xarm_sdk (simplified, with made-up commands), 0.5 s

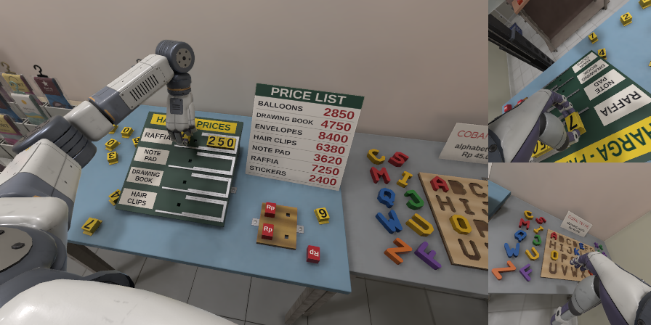R 470 -391 208, 0 0 -100, 98 -18 0, 96, tips 15 -12 123, 21 106 124, 4 106 125, -13 107 122, -28 104 102. L 537 423 147, 33 8 -94, 89 29 34, 29, tips 15 -25 124, 23 -69 125, 6 -69 125, -10 -43 56, -22 -42 51. Base. Head 25 49. Camera 120 32 638, 59 27 -76, 42 -91 0
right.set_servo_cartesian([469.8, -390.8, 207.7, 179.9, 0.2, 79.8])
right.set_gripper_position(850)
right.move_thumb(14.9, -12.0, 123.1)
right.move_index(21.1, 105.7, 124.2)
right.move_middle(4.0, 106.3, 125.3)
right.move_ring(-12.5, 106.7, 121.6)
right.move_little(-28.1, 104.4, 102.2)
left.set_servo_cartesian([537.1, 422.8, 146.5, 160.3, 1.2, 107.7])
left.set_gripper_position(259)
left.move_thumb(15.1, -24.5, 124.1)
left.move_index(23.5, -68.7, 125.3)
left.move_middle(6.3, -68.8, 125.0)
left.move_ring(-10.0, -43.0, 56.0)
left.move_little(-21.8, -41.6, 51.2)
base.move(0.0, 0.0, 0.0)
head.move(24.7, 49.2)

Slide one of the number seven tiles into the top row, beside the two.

right.set_servo_cartesian([469.9, -390.7, 207.7, 179.9, 0.2, 79.8])
left.set_servo_cartesian([547.2, 413.0, 136.3, 159.9, -0.1, 104.8])
left.set_gripper_position(127)
left.move_thumb(16.0, -36.0, 121.9)
left.move_index(22.5, -62.2, 123.9)
left.move_middle(6.2, -63.3, 123.7)
left.move_ring(-10.4, -42.6, 56.0)
left.move_little(-21.1, -40.8, 51.8)
base.move(0.0, 0.2, 0.0)
head.move(24.6, 49.2)
